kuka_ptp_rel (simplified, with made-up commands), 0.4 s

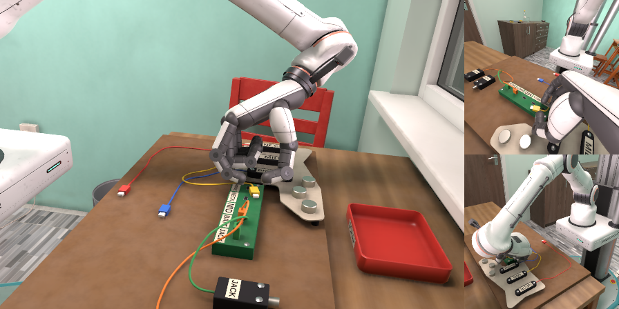R joints -19 48 71 -152 -129 64, 588 51 807, 9 -45 -89, -97 -23 2, 11, tips 25 44 155, 25 90 157, 9 62 105, -14 57 94, -31 55 85. Torso joints 397. Base. Camera 621 -515 1106, -12 91 -40, 99 15 6

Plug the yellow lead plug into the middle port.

PTP_REL {A1 0.50, A2 -0.05, A3 0.83, A4 -1.99, A5 2.01, A6 -2.08}
